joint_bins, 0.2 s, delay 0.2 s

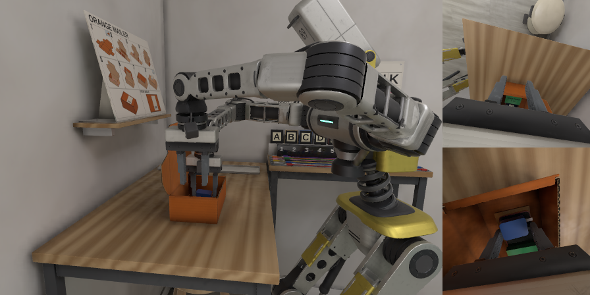R joints 94 32 -102 96 -87 80 -12, 456 -117 41, 0 0 -100, -97 24 0, 57. L joints 112 30 -107 84 -66 84 -55, 494 128 162, -2 -9 -100, 97 -26 0, 40. Torso joints 329. Base. Camera 505 743 349, -12 -98 -18, -99 12 1

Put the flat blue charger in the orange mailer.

140 129 137 128 140 142 126 133 127 128 129 126 129 128 127 92 128 128 128 128
